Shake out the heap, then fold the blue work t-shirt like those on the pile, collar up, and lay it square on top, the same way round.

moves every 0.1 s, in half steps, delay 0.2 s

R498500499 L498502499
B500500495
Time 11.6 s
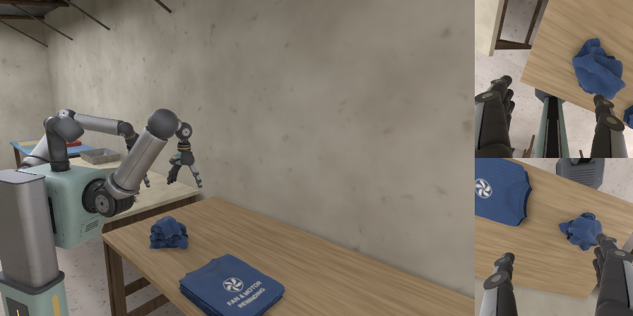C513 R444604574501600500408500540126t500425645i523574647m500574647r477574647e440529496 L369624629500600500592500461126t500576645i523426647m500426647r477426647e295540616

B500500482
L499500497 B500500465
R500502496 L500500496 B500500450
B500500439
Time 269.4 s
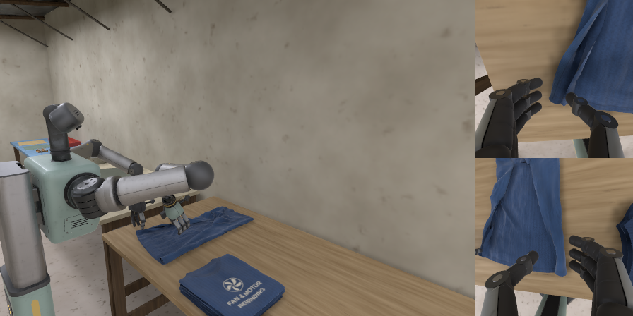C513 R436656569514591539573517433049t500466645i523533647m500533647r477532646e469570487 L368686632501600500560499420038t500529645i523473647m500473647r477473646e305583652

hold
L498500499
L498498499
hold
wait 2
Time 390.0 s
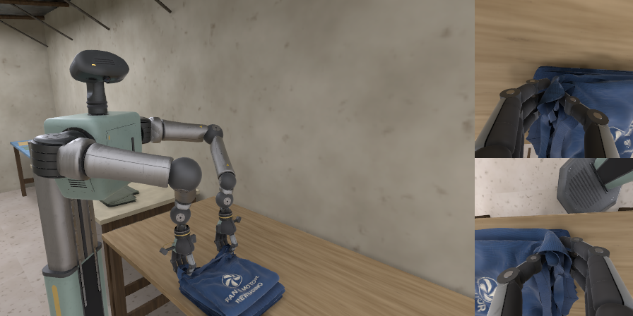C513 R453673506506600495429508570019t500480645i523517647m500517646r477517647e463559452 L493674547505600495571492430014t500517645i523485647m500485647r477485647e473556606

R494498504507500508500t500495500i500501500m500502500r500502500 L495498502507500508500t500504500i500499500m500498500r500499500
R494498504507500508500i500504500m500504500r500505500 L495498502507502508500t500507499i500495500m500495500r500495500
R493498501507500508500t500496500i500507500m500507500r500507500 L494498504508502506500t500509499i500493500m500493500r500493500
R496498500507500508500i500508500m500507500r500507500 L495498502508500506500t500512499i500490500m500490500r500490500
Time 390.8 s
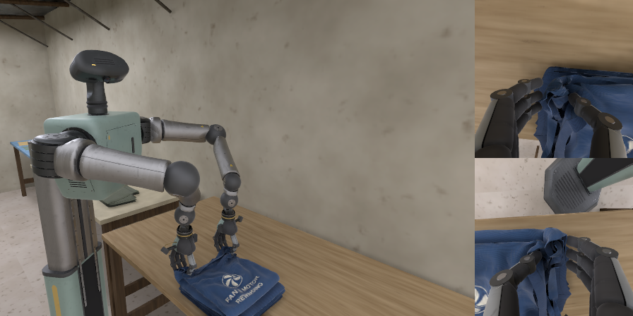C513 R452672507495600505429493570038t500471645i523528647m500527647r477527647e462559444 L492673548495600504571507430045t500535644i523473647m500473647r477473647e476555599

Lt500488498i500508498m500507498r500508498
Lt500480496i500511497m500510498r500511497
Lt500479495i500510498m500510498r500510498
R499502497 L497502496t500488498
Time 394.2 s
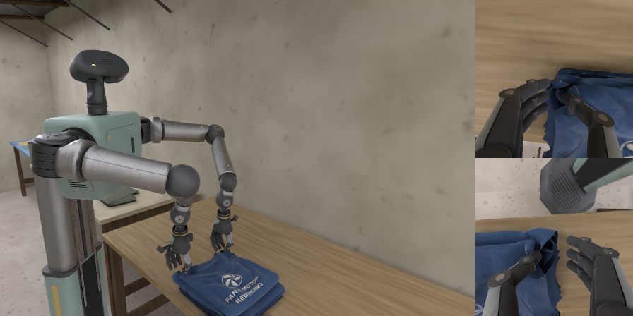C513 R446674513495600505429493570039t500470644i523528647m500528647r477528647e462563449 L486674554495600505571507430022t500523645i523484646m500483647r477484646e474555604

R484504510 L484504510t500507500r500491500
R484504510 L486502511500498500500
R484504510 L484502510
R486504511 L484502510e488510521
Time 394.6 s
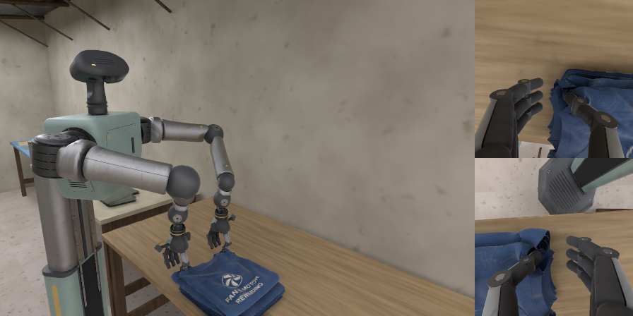C513 R443675516495600505429493570039t500470644i523528647m500528647r477528647e462564452 L483675556495600505571507430038t500529645i523473646m500473647r477473646e473555607

R485502513e499500515 L486504511e485516522
R483502512e499500515 L485502513
R486502511e499502513 L486502511
R488504507e498506508 L488502507
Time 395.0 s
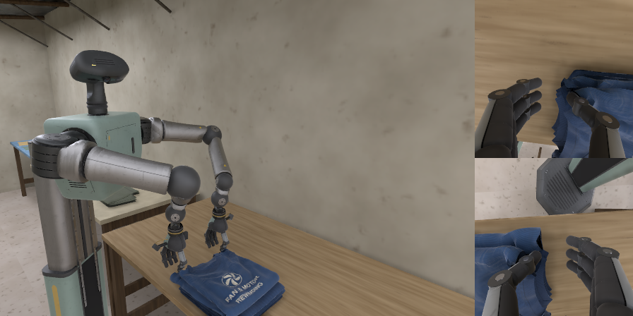C513 R440675519495600505429493570039t500470644i523528647m500528647r477528647e461565455 L480675559495600505571507430040t500530645i523472646m500472647r477472646e470557611

R491502505e499502506 L491500505
R495502502e501498503
hold
L496502498
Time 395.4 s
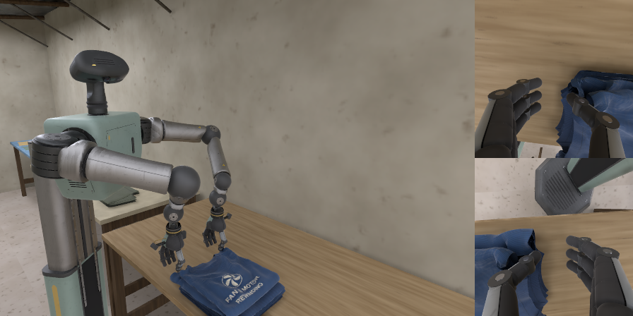C513 R439675521495600505429493570039t500470644i523528647m500528647r477528647e461566457 L479675561495600505571507430040t500530645i523472646m500472647r477472646e469557612

hold
hold
L498500499
hold
hold
L498500499
hold
L498500499
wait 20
R496488500 L496486500499500497500
R496470500497502496500 L495470502497500496500
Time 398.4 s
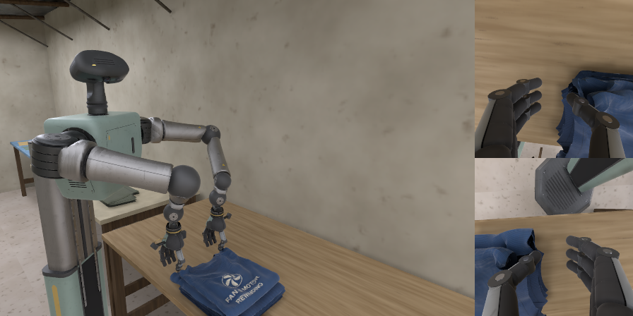C513 R439675521495600505429493570039t500470644i523528647m500528647r477528647e461566457 L479675561495600505571507430040t500530645i523472646m500472647r477472646e469557613

R496454498494502495500 L496452500494500495500
R498442495493500492500 L497440496492500494500
R504438486493500492500 L499438488493500492500
R512440479493500492500 L502440481493500492500
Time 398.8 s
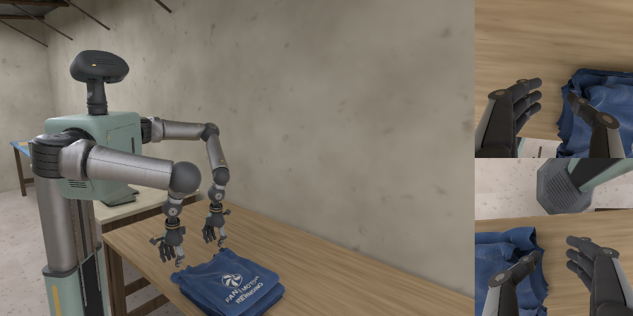C513 R439667521498600502429497571039t500470644i523528647m500528647r477528647e462559459 L478667561498600502571503430040t500530645i523472646m500472647r477472646e465552619

R520444472493500492500 L506442474493502492500
R523448469492500494500e504442495 L509446471494500493500
R524450467492500494500 L507448470494500495500
R525450465493500492500e499424497 L508448468492500494500e501472498
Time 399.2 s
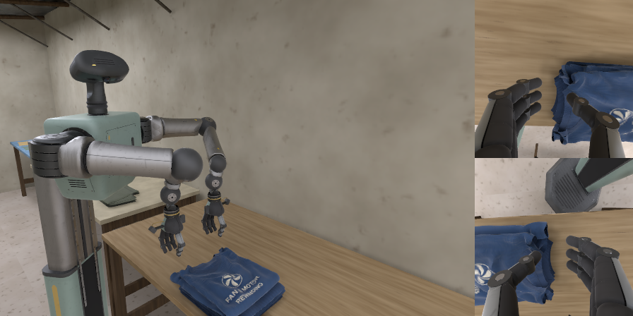C513 R442654516503600497430505571039t500470644i523528647m500528647r477528647e463549458 L479654557504600496571494429040t500530645i523472646m500472647r477472646e463547622

R527452466493500492500e497428492 L510452469494500493500
R529452467492500494500e494426493 L511450468494500493500
R530454465495500496500e491428482 L511452468495500496500
R531454466497500496500e490438473 L513452467495500496500
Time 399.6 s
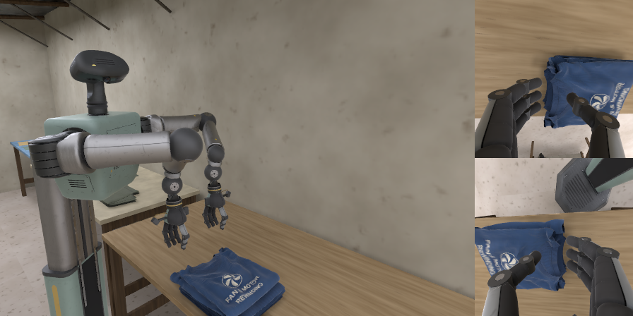C513 R448643509509599491430512570039t500470644i523528647m500528647r477528647e463533457 L482643550509599491570487430040t500530645i523472646m500472647r477472646e464541622

R532456464e490454460 L513456464495500496500
R535456463498500499500 L515454463
R533460462 L515460463497502496500
R535460463499500497500 L518460462
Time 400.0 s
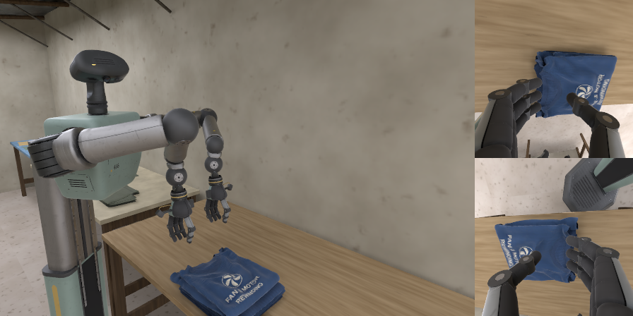C513 R456633502511599490430515570039t500470644i523528647m500528647r477528647e461522449 L486633543512598488570483431040t500530645i523472646m500472647r477472646e466536618

R528470469497500496500 L513470468497500496500
R520478476 L509478476
R508492488 L501490487
R503498495
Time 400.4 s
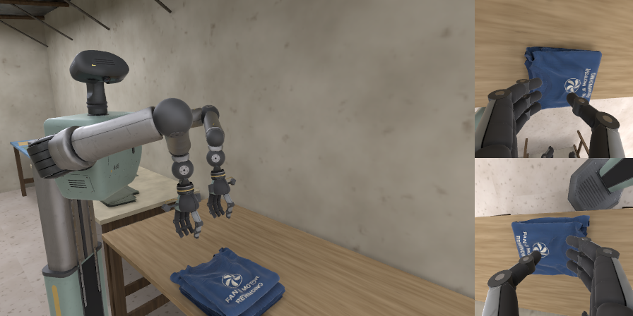C513 R462625495512599488430517570039t500470644i523528647m500528647r477528647e458516441 L489625536514598486569480431040t500530645i523472646m500472647r477472646e468533614

hold
L498502499
R496502498t500498501i500502500m500503500r500502500 L497502501t500502500i500498500m500497500r500498500
R493502490500498500500t500494501i500505500m500506500r500506500 L495500506500498500500t500505500i500494500m500494500r500494500
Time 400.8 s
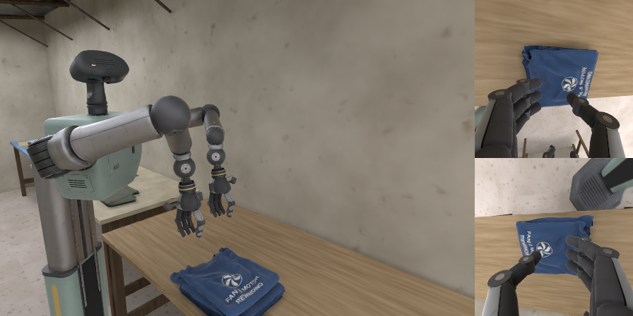C513 R464624494512599488430517570039t500470644i523528647m500528647r477528647e458516440 L490624535515598485569479431040t500530645i523472646m500472647r477472646e468532614

R492500479501494503500t500491500i500509500m500509500r500509500 L492500512502496501500t500509500i500491500m500491500r500491500
R489500466501490503500t500489500i500511500m500511500r500511500 L491500520501494503500t500511500i500489500m500489499r500489500
R487500456503486504500t500488500i500512500m500511500r500512500 L487500527503494504500t500512500i500488500m500489500r500489500
R486500454503486504500t500488500i500512500m500512500r500512500 L487498532503492504500t500512500i500488500m500488500r500488500
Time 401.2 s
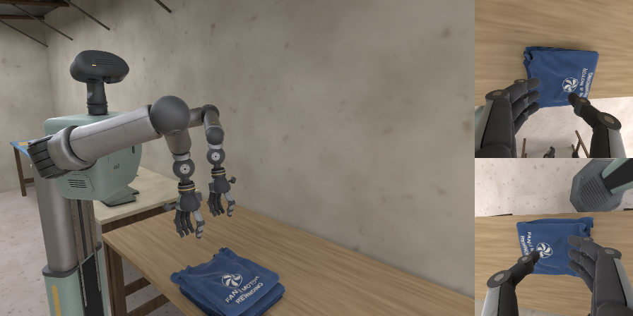C513 R463624491511599489428516568052t500464645i523534647m500534647r477534647e457516436 L489624537514598486571480432052t500535645i523466646m500466647r477466646e467533616

R486498454503486504500t500488500i500511500m500512500r500512500 L488498530503492504500t500512500i500488500m500488500r500488500
R486498454501486503500t500487500i500511500m500512500r500511500 L488500530503492504500t500513500i500489500m500488500r500488500
R486500454501486503500t500487500i500511500m500511500r500511500e481492451 L487500532503492504500t500513500i500489500m500489500r500489500
R486500454501486503500e478492452 L487500532503492504500i500492500r500492500
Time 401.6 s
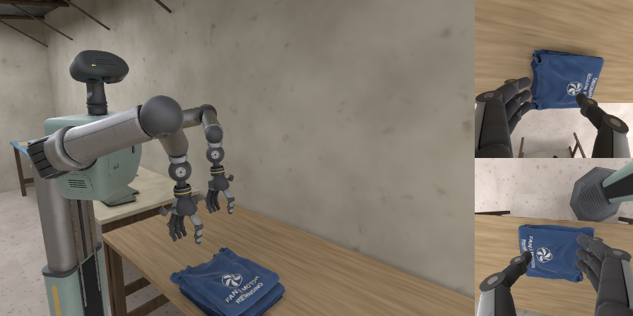C513 R460623482510599492421513560079t500451645i523548647m500548647r477549647e454515424 L487623544512599488575483436080t500549645i523452647m500451647r477452646e463533621

R488498455503488504500e475496449 L487500533505492504500
R488500455503488504500 L487500532505492504500
R486500454503486504500 L488498530503492504500
R485500456500486504500 L487498532503492504500
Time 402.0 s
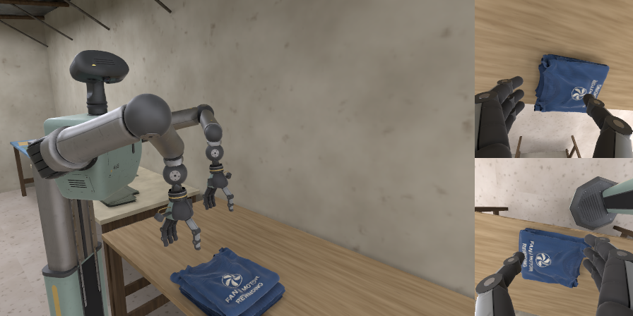C513 R458623472509599494415511552098t500441645i523557647m500557647r477557647e449514412 L484623552510599491579487441098t500559645i523442647m500443647r477442646e459533626

R485498456500486504500 L487498533503492504500
R487498456501486503500 L487500532503492504500e480496519
R488500455503486504500 L487500532503492504500e480486515
R486500454503486504500 L487498532503492504500e478480514
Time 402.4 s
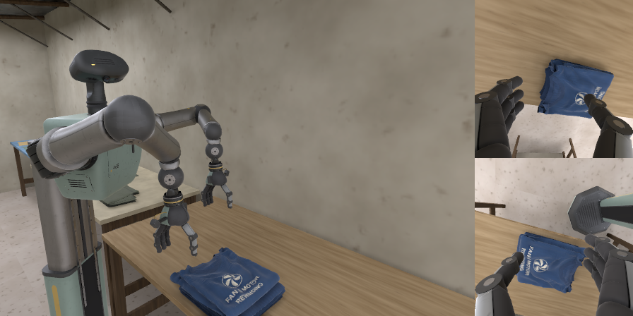C513 R455622463506600495410508543099t500440645i523557647m500557647r477557647e442515401 L482623559508600494583490445099t500560645i523442647m500443647r477442646e455533630

R486500454501488503500 L487498532503492504500
R486500454501488503500 L486500531503492504500
R487500456501486503500 L487500532505492504500
R487500456501486503500e458502463 L488500530505494504500
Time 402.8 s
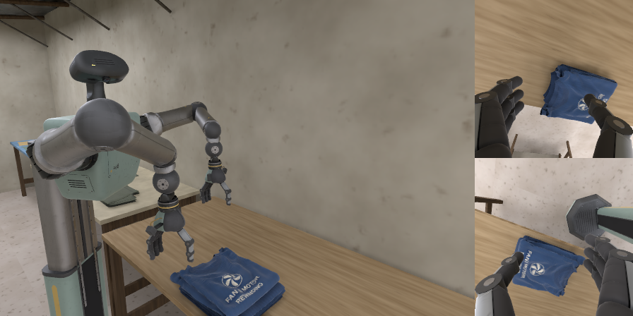C513 R452622453504600498406505533099t500440645i523557647m500557647r477557647e432517391 L480622566505600496587493450099t500560645i523442647m500443647r477442646e450531634

R486500454501486503500e455502464 L489500532503492504500
R488498455503486504500 L487500533503492504500
R487498456502486505500 L487498532503492504500
R490500464501490503500 L491500524503494504500
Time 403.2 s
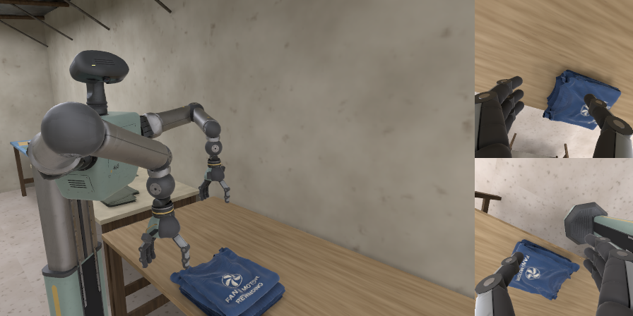C513 R450622443502600499403502523099t500440645i523557647m500557647r477557647e422518382 L478622574502600498589497455099t500560645i523442647m500443647r477442646e445533638

R492502474499494502500 L494500517
R495502487500496500500 L496502509502498501500
R498500495500498500500
hold
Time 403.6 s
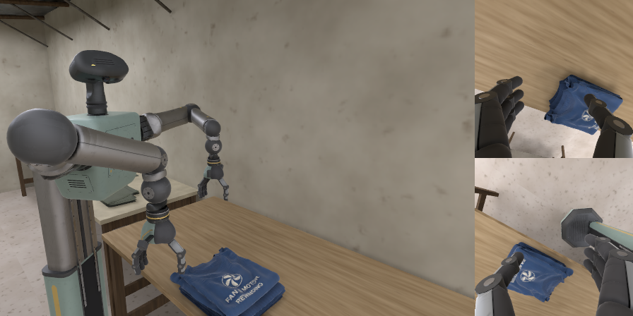C513 R448622437500600500401500516099t500440645i523557647m500557647r477557647e416520378 L476621579500600500591500459099t500560645i523442647m500443647r477442646e442533640

R498502499
hold
hold
hold
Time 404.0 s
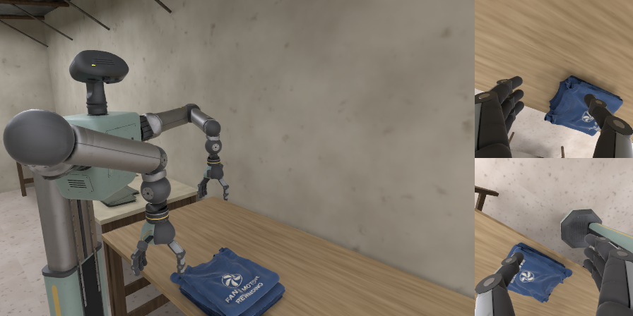C513 R448621436500600500401500516099t500440645i523557647m500557647r477557647e416520378 L476622579500600500591500459099t500560645i523442647m500443647r477442646e443533640

hold
R500502500
hold
hold
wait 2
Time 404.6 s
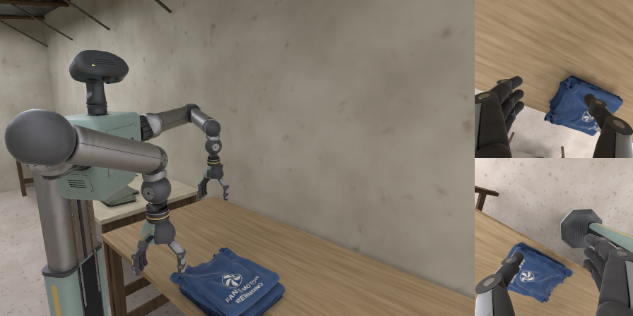C513 R448621437500600500401500516099t500440645i523557647m500557647r477557647e417520378 L476622579500600500591500459099t500560645i523442647m500443647r477442646e443533640

hold
hold
hold
hold
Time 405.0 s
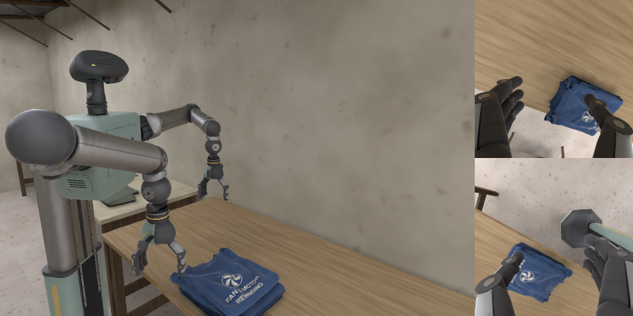C513 R448621437500600500401500516099t500440645i523557647m500557647r477557647e417520378 L476622579500600500591500459099t500560645i523442647m500443647r477442646e443533640

hold
hold
hold
hold
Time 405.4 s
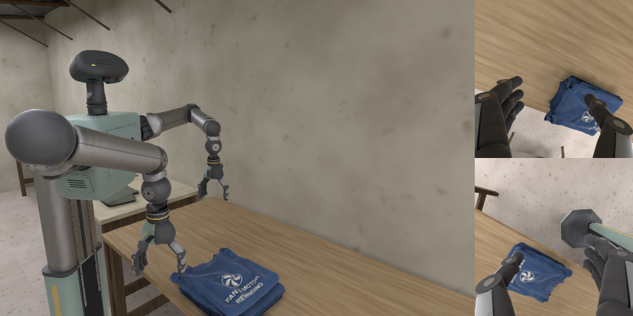C513 R448621437500600500401500516099t500440645i523557647m500557647r477557647e417520378 L476622579500600500591500459099t500560645i523442647m500443647r477442646e443533640

done
